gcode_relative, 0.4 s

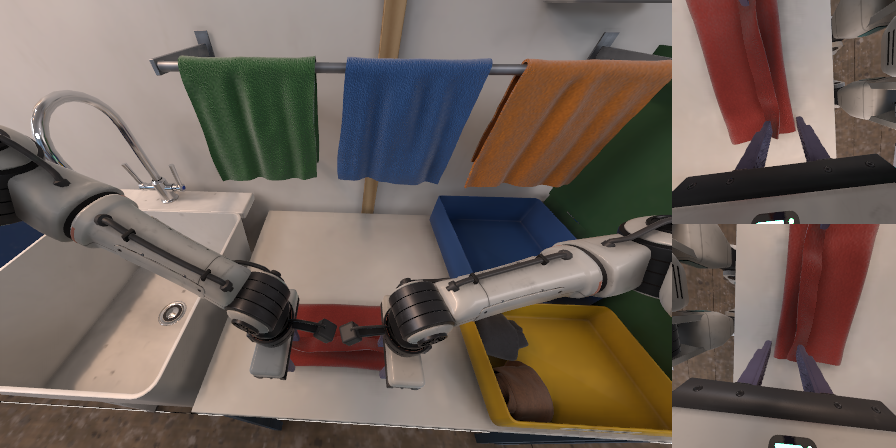R 284 -103 823, 5 0 -100, 100 -6 5, 46. L 295 96 825, 5 0 -100, -100 5 -5, 46. Base. Head 0 45. Camera 151 0 1355, 71 0 -71, 0 -100 0

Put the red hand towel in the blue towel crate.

T1 G91 G1 X-0.3 Y-0.1 Z29.9 A0.0 B2.0 C0.0 S46.3
T2 G91 G1 X-1.0 Y0.1 Z30.6 A0.2 B2.1 C0.0 S45.7
